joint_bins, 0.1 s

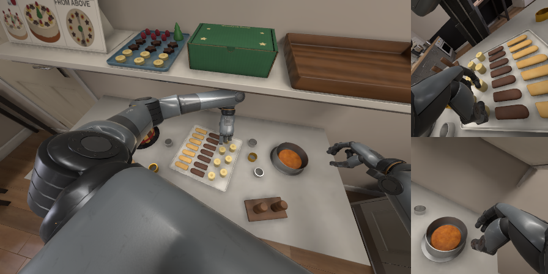R joints 2 59 -11 118 58 -49 19, 561 -278 175, 11 27 -96, 95 25 18, 27, tips 17 25 124, 26 69 125, 6 69 124, -13 40 67. L joints 46 41 -52 83 95 -98 -107, 500 158 61, 2 0 -100, 88 48 2, 18, tips 17 -22 107, 26 -71 109, 6 -44 75, -13 -41 67. Torso joints 736. Base. Head 30 56. Camera 112 36 659, 48 28 -83, 50 -87 0

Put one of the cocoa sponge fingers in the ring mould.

128 128 128 128 128 128 128 73 128 128 128 128 128 128 128 128 128 128 128 128 128 130 125 126 126 123 112 50 128 128 128 128 128 128 128 128 128 128 128 128 128 128 128 128 128 128
